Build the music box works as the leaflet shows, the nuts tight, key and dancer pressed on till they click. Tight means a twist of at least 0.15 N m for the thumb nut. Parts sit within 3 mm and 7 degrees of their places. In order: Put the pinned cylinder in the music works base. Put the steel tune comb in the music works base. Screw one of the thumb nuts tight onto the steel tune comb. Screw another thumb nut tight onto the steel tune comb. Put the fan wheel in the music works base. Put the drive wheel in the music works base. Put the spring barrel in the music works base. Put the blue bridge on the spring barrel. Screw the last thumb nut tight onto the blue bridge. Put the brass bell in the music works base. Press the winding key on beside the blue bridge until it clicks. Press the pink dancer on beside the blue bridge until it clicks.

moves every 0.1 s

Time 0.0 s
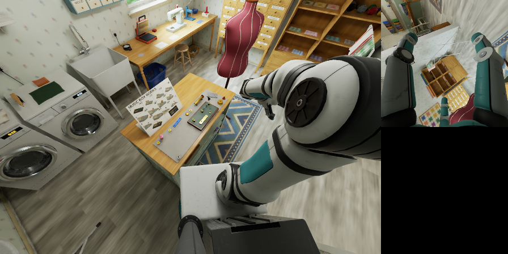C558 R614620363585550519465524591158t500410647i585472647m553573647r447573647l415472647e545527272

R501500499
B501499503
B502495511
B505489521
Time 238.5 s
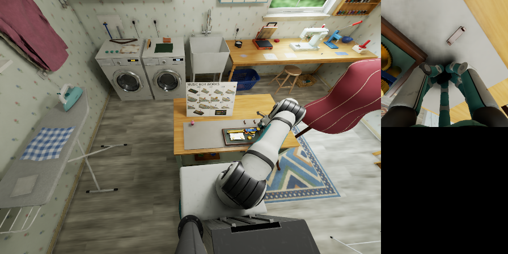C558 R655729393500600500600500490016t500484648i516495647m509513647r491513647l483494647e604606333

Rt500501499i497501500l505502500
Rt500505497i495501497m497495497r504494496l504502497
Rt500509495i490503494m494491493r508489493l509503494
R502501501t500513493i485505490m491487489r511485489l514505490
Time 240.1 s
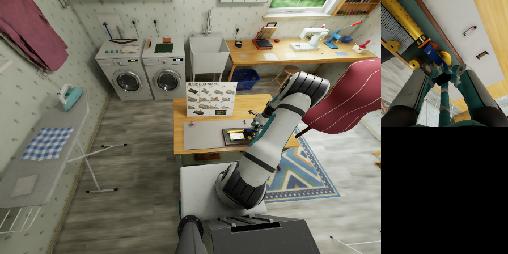C558 R629708381500600500600500505012t500486647i513496646m508512646r492512647l486495646e591570328

R496507500
R500506501
hold
R501502501
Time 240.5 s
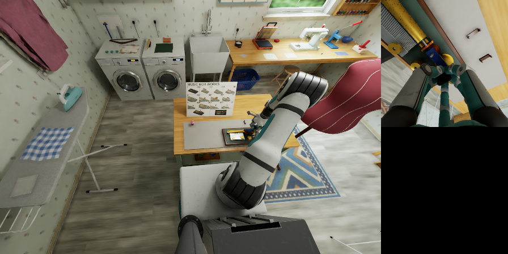C558 R627710381500600500600500506012t500486647i513496646m508512646r492512647l486495646e591571329

hold
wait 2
R501503501
R501504501
R501504501r508484490
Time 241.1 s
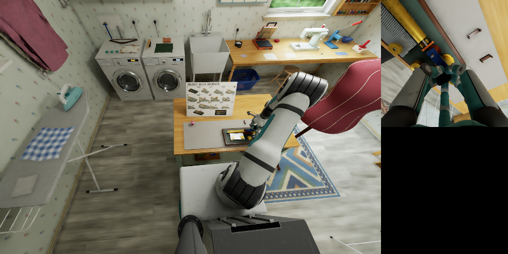C558 R627710380500600500600500506012t500486647i513496646m508512646r492512647l486495646e591571329

R501503502
hold
hold
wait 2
R501502502
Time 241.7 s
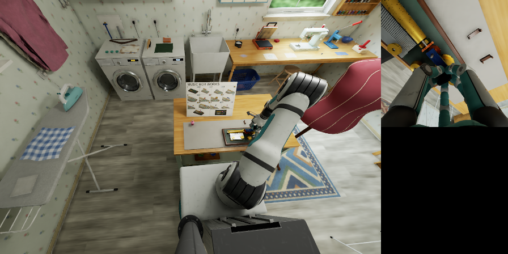C558 R627711381500600500600500506012t500486647i513496646m508512646r491512647l486495646e591571329

R501504502
R501506501
R502506501
R502505502
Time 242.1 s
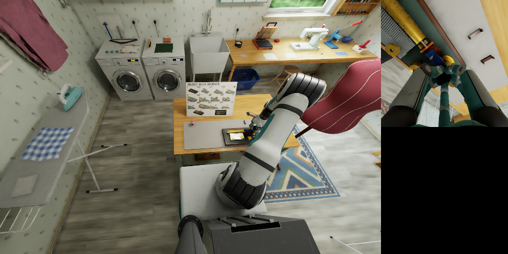C558 R627712381500600500600500506012t500486647i513496646m508512646r491512647l486495646e592572330

R501504502i490505494m492487492r509484490
hold
hold
R501504501
R501506502
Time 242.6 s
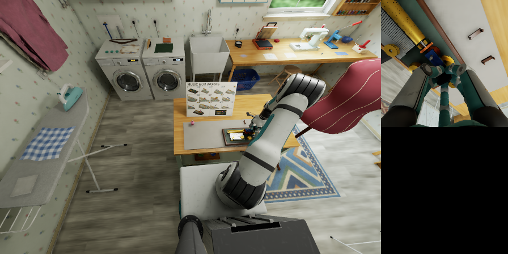C558 R627713381500600500600500506012t500486647i513496646m508512646r492512647l486495646e592573330

R501507502
R501507501
R501507501
R501509501500500500500
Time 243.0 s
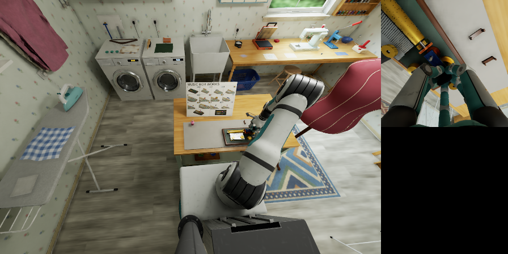C558 R627714381500600500600500506012t500486647i513496646m507511646r492512647l486495646e592574331

hold
Rm493487492l512506493
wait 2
R501505501
R501502501
R501500501
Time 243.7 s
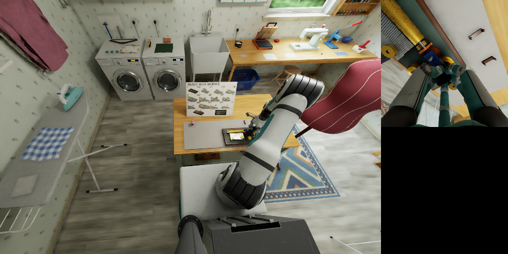C558 R627714381500600500600500506012t500486647i513496646m507511646r492512647l486496646e592574331

R501498501
hold
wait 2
R501501501t499512493i489504494r510484489
hold
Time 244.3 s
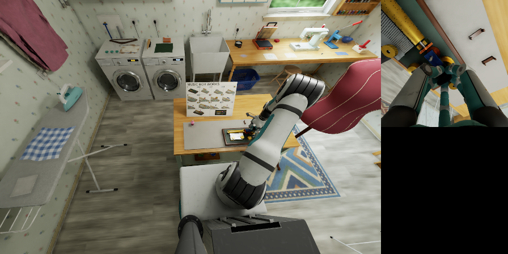C558 R627714381500600500600500506012t500486647i513496646m508512646r492512647l486496646e592573330

R501501501
hold
Rt499507496i494503496m496492495r506490494l508503496
Rt500501499i499500499m499498499r501498499l501501499
Rt500499500i501500500m500501500r500501500l499500500
Rm500501500r499501500
Rt500499500i501500500m500501500l499500500
Rm501500500
Rt500496499i504499499m503503499r498503499l496499499
Rt500493500i507498500m505506499r495506499l493498500
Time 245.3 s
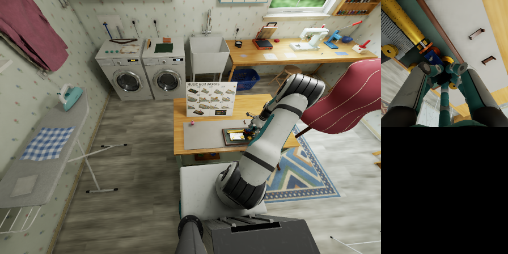C558 R627714381500600500600500506019t500482647i516495646m510514646r490515647l483495646e592573330

hold
Rt500496500m503503501r497503500
Ri502499500l499499500
hold
Rl501500500
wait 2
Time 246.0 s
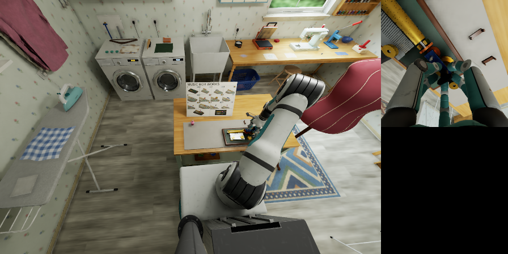C558 R627714381500600500600500506030t500477647i522493646m514519647r486519647l478493646e592573330

R501488502
R499474503500499500500
R488468505500497500500
R473472507500495500500
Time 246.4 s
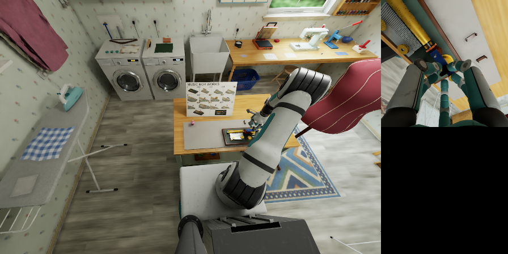C558 R623703382500600500600500509030t500477647i522493646m514519647r486519647l478493646e588566328

R456481509499492500500
R445490511499490500500
R440496513500488501500
R440498513500488501500
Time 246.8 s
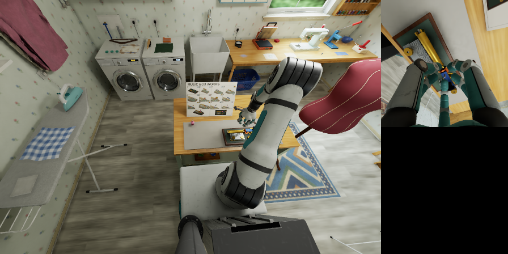C558 R599698386500600500597500524030t500477647i522493646m514519647r486519647l478493646e576558328

R440499512500488501500
R440500512500487501500
R439501513500487501500
R439501513500487500500
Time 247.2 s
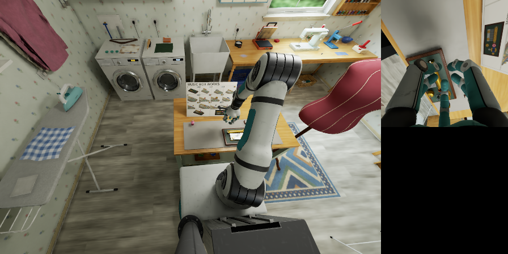C558 R572697391500600500591500542030t500477647i522493646m514519647r486519647l478493646e563556330

R440502513500487500500
R440502513500486501500
R440503513500487501500
R439503513500487501500
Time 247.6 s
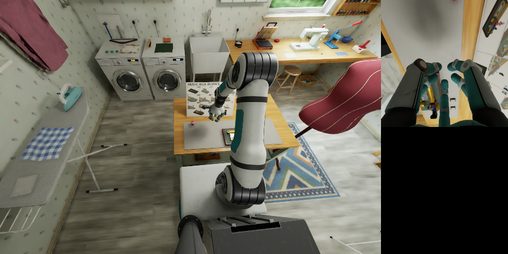C558 R545698396501600500580499560030t500477647i522493646m514519647r486519647l478493646e549556333

R439504512500487501500
R440506512500488501500
R440508512500488501500
R443511512500489501500
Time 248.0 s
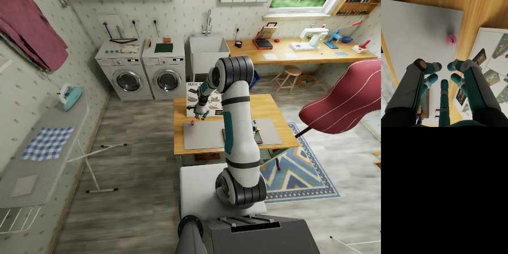C558 R519700401500600500568500574030t500477647i522493646m514519647r486519647l478493646e535561335

R455517510500492501500
R470522507500495501500
R485521504500497501500
R496516502
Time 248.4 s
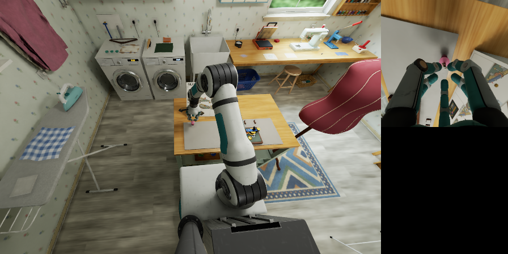C558 R507708403500600500562500578030t500477647i522493646m514519647r486519647l478493646e528568339

R501510501
R502505501500500500500
hold
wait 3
R501501501
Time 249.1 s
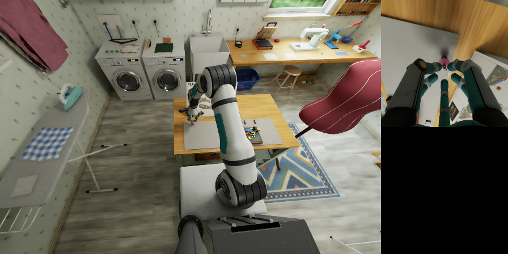C558 R507709403500600500562500578030t500477647i522493646m514519647r486519647l478493646e527570340

R501500500
hold
R501501501
hold
hold
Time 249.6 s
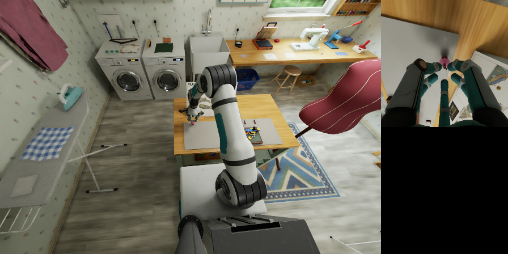C558 R507709403500600500562500578030t500477647i522493646m514519647r486519647l478493646e527570340

R501508501
R501516501
R501520502
R501519502t500502500i499500500m498498499r501499500l501501500
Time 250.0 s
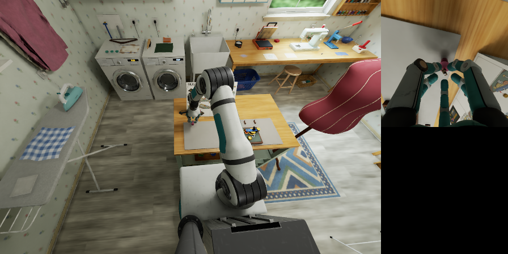C558 R507715403500600500562500578030t500477647i522493646m514519647r486519647l478493646e527573342

R501516501t500505500i496501500m496495499r503496500l504502500
R501511501m497495500
R501507501t500505500i495501500m497496500r503496500l505501500
R501504501t500505500i495501500m497496500r503496500l505501500
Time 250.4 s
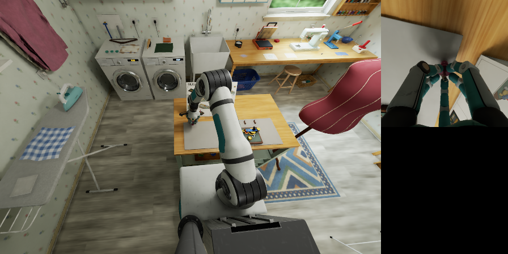C558 R507719403500600500562500578019t500483647i518494647m510514647r489515647l482494647e526577344

Rt500505500i495501500m497496500r503496500l505501500
Rt500505500i495502500m497496500r503495500l505502500
Rt500505500i495502500m497496500r503495500l505502500
Rt500505500i495502500m497495500r503495500l505502500
